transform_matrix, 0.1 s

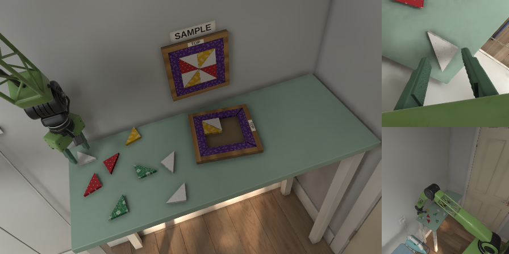R 926 238 31, 0 0 -100, -89 45 0, 52. Base. Camera 333 -200 759, 67 8 -74, -2 -99 -12
matrix: -0.453 -0.892 0.001 0.926 -0.892 0.453 0.000 0.238 0.000 -0.001 -1.000 0.031; gripper: 0.052
base: 0.000 0.000 0.000

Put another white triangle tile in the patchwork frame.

matrix: -0.453 -0.892 0.001 0.925 -0.892 0.453 0.000 0.238 -0.001 -0.001 -1.000 0.027
